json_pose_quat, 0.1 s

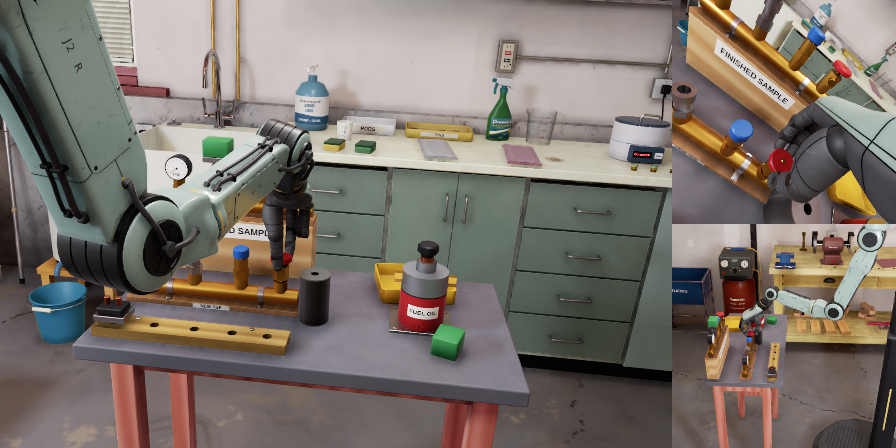R 665 57 109, 0 0 -100, 95 32 0, 33, tips 19 29 148, 31 80 150, 8 81 150, -13 51 68. Base. Camera -210 -403 530, 87 35 -34, 39 -92 5
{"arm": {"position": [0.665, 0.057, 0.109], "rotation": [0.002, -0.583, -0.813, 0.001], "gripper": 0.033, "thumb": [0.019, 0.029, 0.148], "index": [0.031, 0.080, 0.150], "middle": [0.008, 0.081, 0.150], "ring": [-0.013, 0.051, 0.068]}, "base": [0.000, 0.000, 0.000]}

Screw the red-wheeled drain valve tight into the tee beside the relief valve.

{"arm": {"position": [0.666, 0.058, 0.108], "rotation": [0.002, -0.582, -0.813, 0.001], "gripper": 0.018, "thumb": [0.022, 0.063, 0.137], "index": [0.029, 0.063, 0.145], "middle": [0.007, 0.064, 0.144]}}
